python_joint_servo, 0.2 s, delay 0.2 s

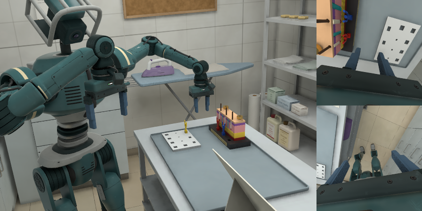R joints 96 34 -66 106 -76 115 -103, 396 -128 1229, 0 0 -100, 0 -100 0, 110. L joints 67 111 -85 107 93 -71 -38, 252 566 1007, 1 0 -100, -56 -83 -1, 45. Torso joints 495. Base. Camera 1110 -698 1573, -63 70 -33, 75 65 -6
right.servo_j([1.679, 0.591, -1.146, 1.856, -1.329, 2.005, -1.804])
right.gripper.move(0.110)
left.servo_j([1.162, 1.933, -1.477, 1.866, 1.623, -1.245, -0.668])
left.gripper.move(0.045)
torso.move(0.495)
base.move(0.000, 0.000, 0.000)

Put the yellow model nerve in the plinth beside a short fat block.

right.servo_j([1.685, 0.589, -1.144, 1.851, -1.324, 2.009, -1.804])
left.servo_j([1.141, 2.027, -1.556, 1.961, 1.601, -1.146, -1.318])
torso.move(0.492)
